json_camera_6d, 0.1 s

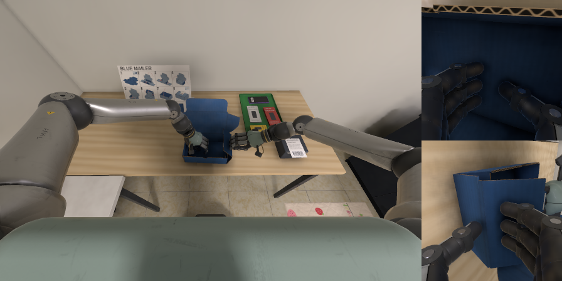R 118 28 710, -81 30 51, -59 -47 -66, 22, tips 0 -21 145, 23 19 147, 0 18 147, -23 18 147. L -52 48 783, 33 54 77, -94 14 31, 18, tips 0 17 142, 23 -19 146, 0 -19 147, -23 -19 147. Base. Head 0 56. Camera 698, 0 -56 -83
{"right": {"position": [0.118, 0.028, 0.710], "rotation": [-0.038, 0.833, -0.552, -0.585, -0.466, -0.663], "gripper": 0.022, "thumb": [0.000, -0.021, 0.145], "index": [0.023, 0.019, 0.147], "middle": [0.000, 0.018, 0.147], "ring": [-0.023, 0.018, 0.147]}, "left": {"position": [-0.052, 0.048, 0.783], "rotation": [-0.060, 0.831, -0.553, -0.942, 0.136, 0.307], "gripper": 0.018, "thumb": [0.000, 0.017, 0.142], "index": [0.023, -0.019, 0.146], "middle": [0.000, -0.019, 0.147], "ring": [-0.023, -0.019, 0.147]}, "base": [0.000, 0.000, 0.000], "head": [-0.002, 0.977]}

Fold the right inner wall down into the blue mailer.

{"right": {"position": [0.096, 0.023, 0.709], "rotation": [-0.038, 0.832, -0.553, -0.596, -0.463, -0.656], "gripper": 0.023, "thumb": [0.000, -0.021, 0.145], "index": [0.023, 0.020, 0.147], "middle": [0.000, 0.020, 0.146], "ring": [-0.023, 0.019, 0.147]}, "left": {"position": [-0.054, 0.059, 0.797], "rotation": [-0.060, 0.828, -0.557, -0.940, 0.140, 0.310], "gripper": 0.050, "thumb": [0.000, 0.049, 0.149], "index": [0.023, -0.020, 0.146], "middle": [0.000, -0.019, 0.146], "ring": [-0.023, -0.019, 0.146]}, "base": [0.000, 0.000, 0.000], "head": [-0.002, 0.977]}
